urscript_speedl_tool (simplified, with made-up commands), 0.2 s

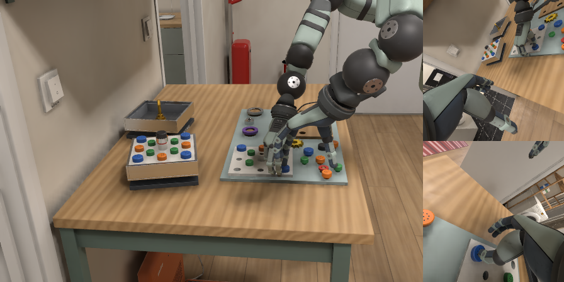R 139 523 1010, 0 100 1, -51 1 -86, 38, tips 12 13 104, 20 63 105, 5 64 105, -9 34 55. L 156 380 769, -1 100 0, 81 1 -59, 81, tips 13 10 103, 18 -89 104, 3 -89 105, -11 -90 102. Base. Camera 563, -2 40 91, 100 5 0

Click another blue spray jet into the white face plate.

right: speedl(in_tool([-0.002, 0.002, 0.001, 0.00, 0.00, 0.00]), a=5)
right: rq_move(145)
right: set_thumb([0.000, 0.000, 0.000])
right: set_index([0.000, 0.000, 0.000])
right: set_middle([0.000, 0.000, 0.000])
right: set_ring([0.000, 0.000, 0.000])
left: speedl(in_tool([-0.001, -0.001, 0.001, 0.00, 0.00, 0.00]), a=5)
left: rq_move(0)
left: set_thumb([0.000, 0.000, 0.000])
left: set_index([0.000, 0.000, 0.000])
left: set_middle([0.000, 0.000, 0.000])
left: set_ring([0.000, 0.000, 0.000])
set_base([0.000, 0.000, 0.00])
